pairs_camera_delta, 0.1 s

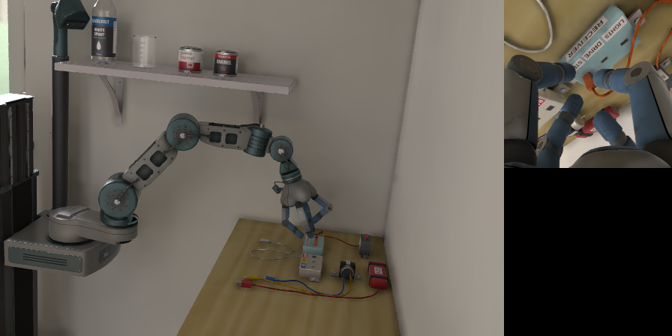R 174 185 1744, 34 92 17, 93 -30 -22, 35, tips 0 -33 157, 22 0 157, 0 21 124, -22 0 158. Base. Camera 678, 9 -96 -25

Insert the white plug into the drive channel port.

position x=-41 y=-22 z=+6 rotation rx=+0.9 ry=-3.6 rz=+7.1 grip=+1 thumb thumb_x=+0 thumb_y=+0 thumb_z=+0 index index_x=+1 index_y=+0 index_z=+0 middle middle_x=+0 middle_y=+0 middle_z=+0 ring ring_x=-1 ring_y=+0 ring_z=+0 | base forward=+0 left=+0 turn_left=+0.0
